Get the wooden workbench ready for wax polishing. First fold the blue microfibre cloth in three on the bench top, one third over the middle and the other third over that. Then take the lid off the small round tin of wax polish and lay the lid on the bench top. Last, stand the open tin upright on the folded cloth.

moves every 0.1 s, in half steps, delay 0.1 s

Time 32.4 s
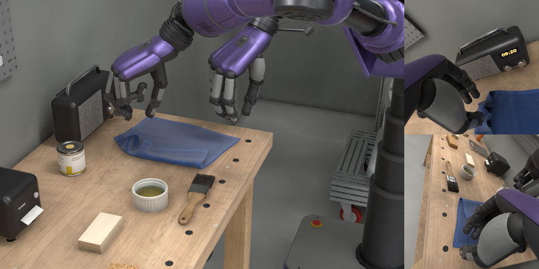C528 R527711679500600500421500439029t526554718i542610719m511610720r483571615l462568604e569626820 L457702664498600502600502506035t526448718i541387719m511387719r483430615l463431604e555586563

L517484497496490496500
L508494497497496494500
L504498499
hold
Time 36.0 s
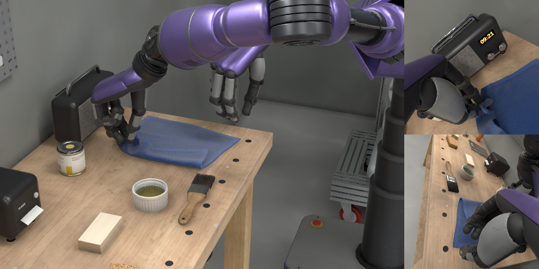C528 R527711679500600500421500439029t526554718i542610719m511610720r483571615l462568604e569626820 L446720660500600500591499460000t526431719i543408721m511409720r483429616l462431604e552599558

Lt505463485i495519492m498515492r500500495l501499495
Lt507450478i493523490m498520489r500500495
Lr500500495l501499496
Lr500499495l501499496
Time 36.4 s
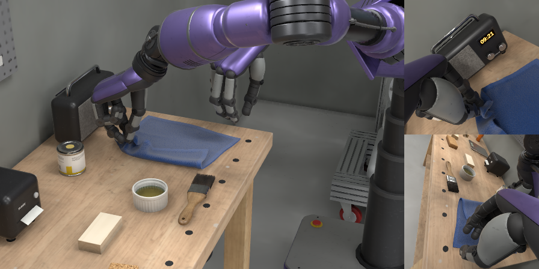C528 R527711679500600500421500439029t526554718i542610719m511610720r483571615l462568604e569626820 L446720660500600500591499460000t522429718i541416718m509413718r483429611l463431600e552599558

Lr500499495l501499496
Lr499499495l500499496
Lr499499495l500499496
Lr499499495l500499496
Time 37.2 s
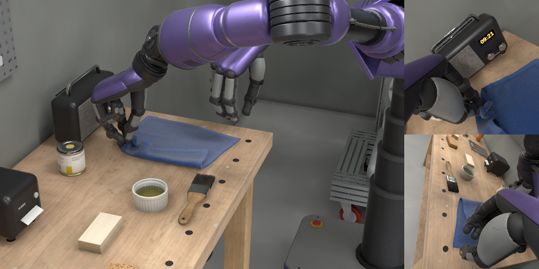C528 R527711679500600500421500439029t526554718i542610719m511610720r483571615l462568604e569626820 L446720660500600500591499460000t522426717i541414719m507412718r483428599l462427590e552599558

L503480497t504519501i501479501m501483501r500502514l501503512
L504480499t505524502i500478502m501482502l501502510
Lt502520502i500484500r500500507
L503496497t500506500i500495499r500500503l500500503
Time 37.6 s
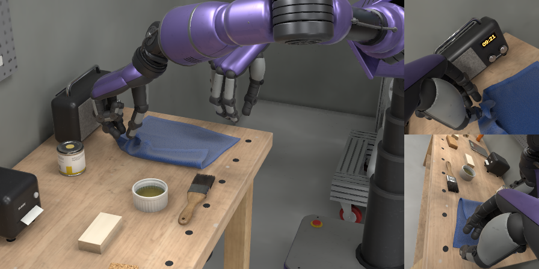C528 R527711679500600500421500439029t526554718i542610719m511610720r483571615l462568604e569626820 L446717660500600500591500459020t526441717i542394720m510395719r483430613l463431601e554598558

Li500500499l500500502
Lt499498500
Lt500499500
L504496499
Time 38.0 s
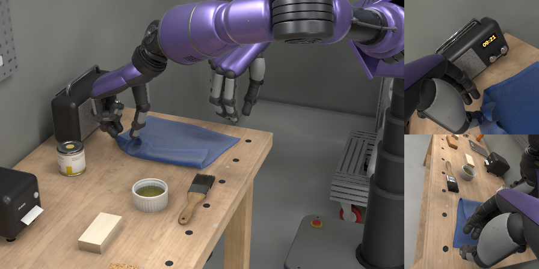C528 R527711679500600500421500439029t526554718i542610719m511610720r483571615l462568604e569626820 L446716660501600500591499460031t526447717i541390719m511390719r483430616l463432604e554597558

L504496499500498500500t500505500i500495500m500495500
L504498499500494500500t500507500i500493500m500493500
L504498499500490500500
L506496500500482500500
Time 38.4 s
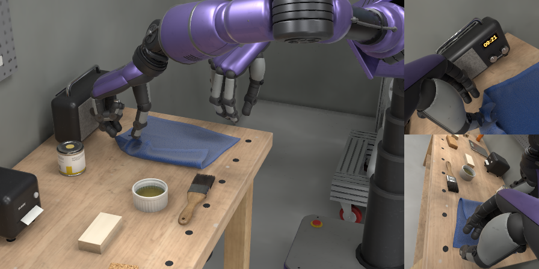C528 R527711679500600500421500439029t526554718i542610719m511610720r483571615l462568604e569626820 L446716660501600500593499463041t526452717i541384719m511384719r483430616l463432604e553597558

L507496501500474500500
L510496501499470501500
L510498501497470500500
L509496503499468499500
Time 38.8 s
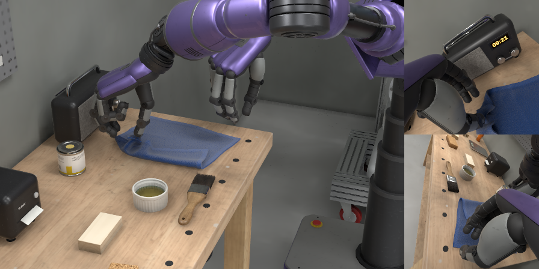C528 R527711679500600500421500439029t526554718i542610719m511610720r483571615l462568604e569626820 L447716661500600501598500483044t526453717i541383719m511383719r483430616l463432604e552595560

L509496503499468499500
L509496503497468500500
L510498501496468499500
L509498503497468497500
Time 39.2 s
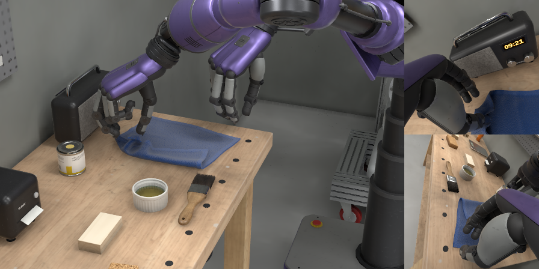C528 R527711679500600500421500439029t526554718i542610719m511610720r483571615l462568604e569626820 L448715662499600501600501509044t526453717i541383719m511383719r483430616l463432604e548591567

L509498503499470499500
L507498501499470499500
L507500501497470497500
L506510503497478497500
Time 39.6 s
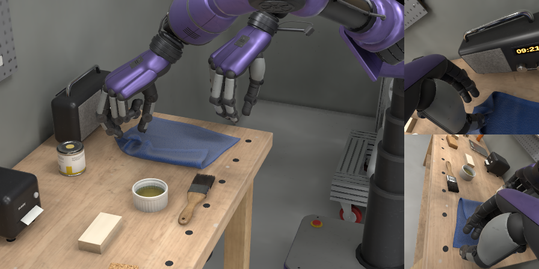C528 R527711679500600500421500439029t526554718i542610719m511610720r483571615l462568604e569626820 L449715662499600501594501533044t526453717i541383719m511383719r483430616l463432604e543586576

L506522503499488499500
L506528497499496499500
L504528496
L503518500
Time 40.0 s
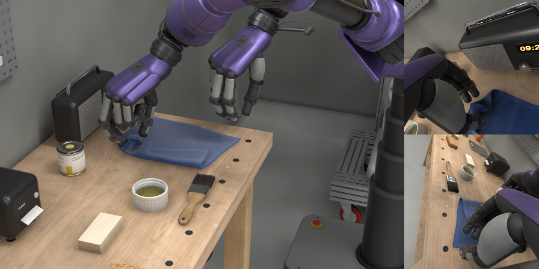C528 R527711679500600500421500439029t526554718i542610719m511610720r483571615l462569604e569626820 L450721662500600500591500541044t526453717i541383719m511383719r483430616l463432604e538585583

L503510500500500500500
hold
L503500497
hold
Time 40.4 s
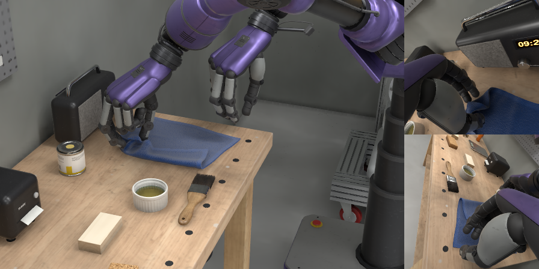C528 R527711679500600500421500439029t526554718i542610719m511610720r483571615l462568604e569626820 L450723663500600500591500541044t526453717i541383719m511383719r483430616l463432604e537586584

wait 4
L503498500
hold
hold
hold
Lt500494500i500505500m500505500
hold
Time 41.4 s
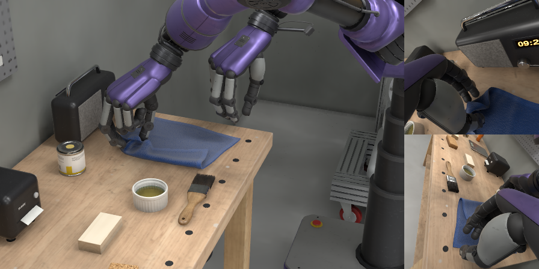C528 R527711679500600500421500439029t526554718i542610719m511610720r483571615l462568604e569626820 L450723663500600500591500541044t526453717i541383719m511383719r483430616l463432604e537586584

Lt500495500i500505500m500505500
Lt500496500i500505500m500505500
Li500505500m500505500
Lt500496500i500505500m500505500
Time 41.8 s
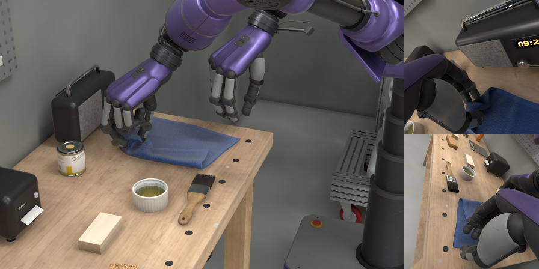C528 R527711679500600500421500439029t526554718i542610719m511610720r483571615l462568604e569626820 L450723663500600500591500541031t526447718i541389719m511390719r483430616l463432604e537586584

Lt500496500i500505500m500505500
Lt500496500i500505500m500505500
Lt500496500i500505500m500505500
Lt500496500i500505500m500505500
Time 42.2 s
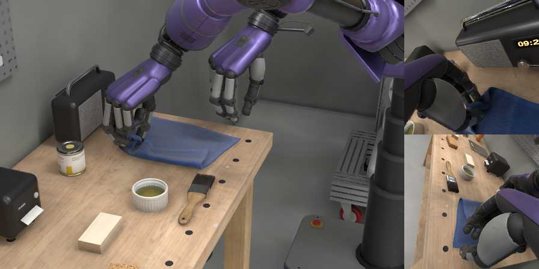C528 R527711679500600500421500439029t526554718i542610719m511610720r483571615l462568604e569626820 L450723663500600500591500541019t527442718i541396719m511397719r483430616l463432604e537586584

Lt500496500i500505500m500505500
Lt500496500i500505500m500505500
Lt499496500i500506500m500505500
Lt499496500i500506500m500505500
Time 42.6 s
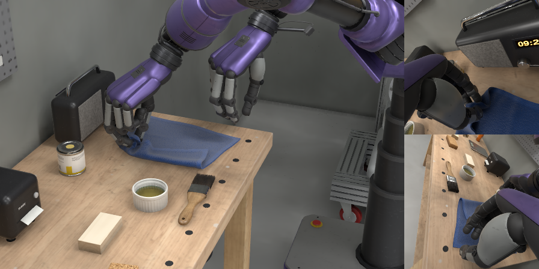C528 R527711679500600500421500439029t526554718i542610719m511610720r483571615l462568604e569626820 L450723663500600500591500541008t527437718i541403720m511403719r483430616l463432604e537586584

Lt500495500i500506500m500506500
Lt500495500i500506500m500506500
Lt500493499i500505499m500506499
Lt501488497i498507498m499506497r500499499l500500499
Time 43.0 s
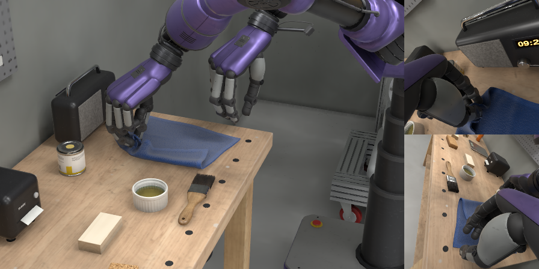C528 R527711679500600500421500439029t526554718i542610719m511610720r483571615l462568604e569626820 L450723663500600500591500541000t526435719i542408721m511408721r483430616l463432604e537586584

Lt503471490i496515494m498515492r500499496l501499496
Lt505455482i493522491m498522488r500500495l501499495
Lt506451479i493524490m498523487r500500495l501499496
Lr499500495l501499496
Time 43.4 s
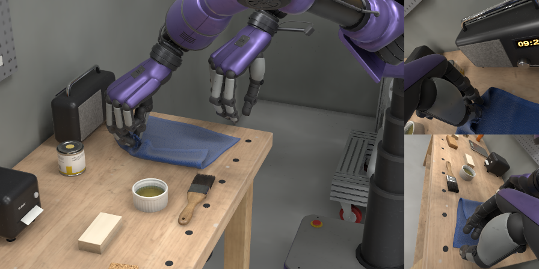C528 R527711679500600500421500439029t526554718i542610719m511610720r483571615l462568604e569626820 L450723663500600500591500541000t526433718i542411720m512410720r483429612l463431601e537586584

Li494524489m495524487r499499495l501499496
Lr500499495l501499496
Lt505452479i492523490r500499495l500499496
Lr500499495l500499496
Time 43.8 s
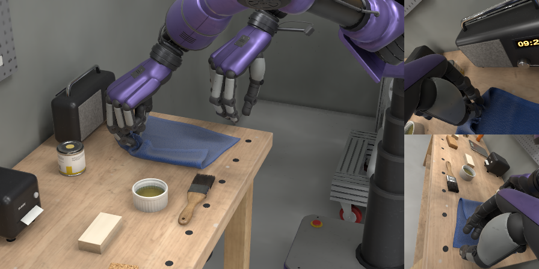C528 R527711679500600500421500439029t526554718i542610719m511610720r483571615l462568604e569626820 L450723663500600500591500541000t526431718i545412720m509412719r483429606l463429595e537586584

Lr499499495l500499496
Lr499498497l500499497
Lr499498498l500499498
Lr500497498
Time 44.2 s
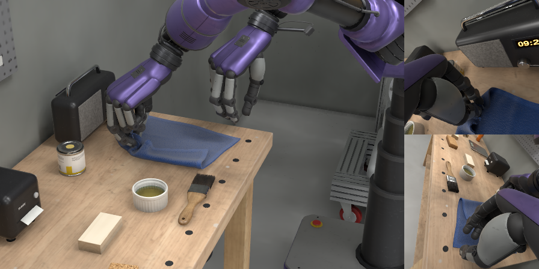C528 R527711679500600500421500439029t526554718i542610719m511610720r483571615l462568604e569626820 L450723663500600500591500541000t526431718i543412720m508412719r482428599l462427590e537586584

hold
hold
Lr499499499
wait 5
L499494501500498503500
L494492506503498506500
L487488510504496510500
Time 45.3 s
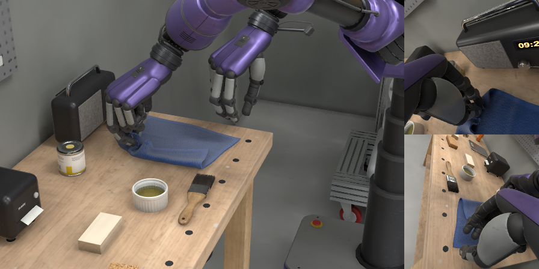C528 R527711679500600500421500439029t526554718i542610719m511610720r483571615l462568604e569626820 L449723663499600500591501542000t526431718i543412720m508412719r482425598l461427589e537586584

L482484513506494514500
L479480516506494517500
L479482519506492517500
L482486524506490517500
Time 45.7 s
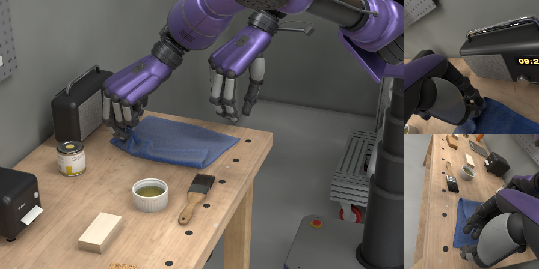C528 R527711679500600500421500439029t526554718i542610719m511610720r483571615l462568604e569626820 L444719667488599505588509546000t526431718i543412720m508412719r482425598l461427589e536586585

L485492530506492514500
L489498534504492510500
L494502538504492507500
L498506537504492507500
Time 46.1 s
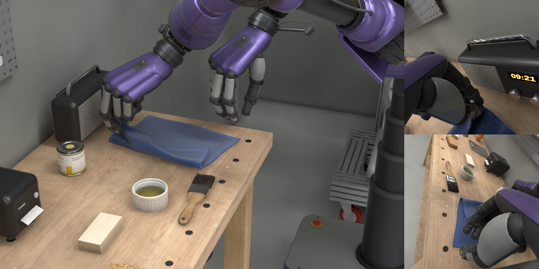C528 R527711679500600500421500439029t526554718i542610719m511610720r483571615l462569604e569626820 L440718674478597507584515553000t526431718i543412720m508412719r482425598l461427589e532587591

L501506534503494506500
L502504524503496503500
L503502514503498503500
L502498507
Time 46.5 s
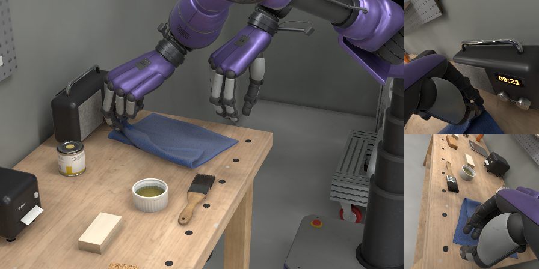C528 R527711679500600500421500439029t526554718i542610719m511610720r483571615l462568604e569626820 L439720681475596508580516557000t525431718i543412720m508412719r482425598l461427589e527587599

hold
hold
hold
L507498501
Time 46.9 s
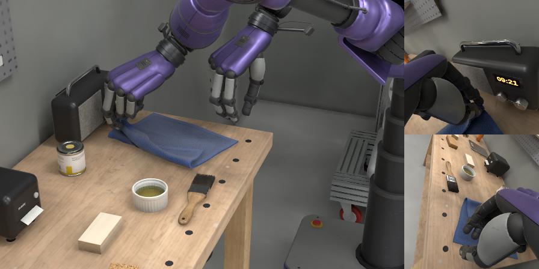C528 R527711679500600500421500439029t526554718i542610719m511610720r483571615l462568604e569626820 L439720682474596509580517557000t526431718i543412720m508412719r482425598l461427589e527588600

L511498505
L516498512e479528516
L522500518e475542509
L524504518e475532520
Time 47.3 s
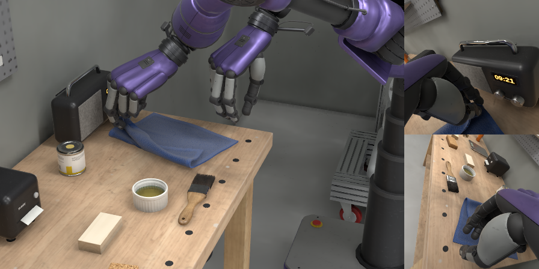C528 R527711679500600500421500439029t526554718i542610719m511610720r483571615l462568604e569626820 L441719684474596509580517557000t525431718i543411720m508412719r482425598l461427589e527589599

L526504519e478520531
L526506522498500493500
L522506521496500485500
L517508520494500483500
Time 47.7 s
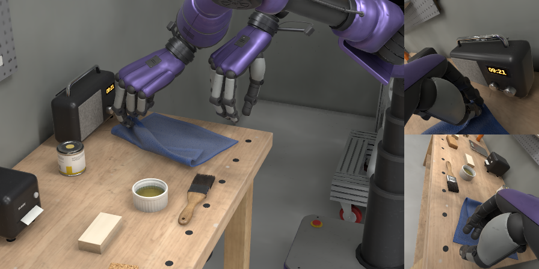C528 R527711679500600500421500439029t526554718i542610719m511610720r483571615l462568604e569626820 L447721688477597508581515557000t525431718i543412720m508412719r482425598l461427589e524592602

L516508515496500485500
L513506510498502490500
L509502506500502494500
L507500501500500497500
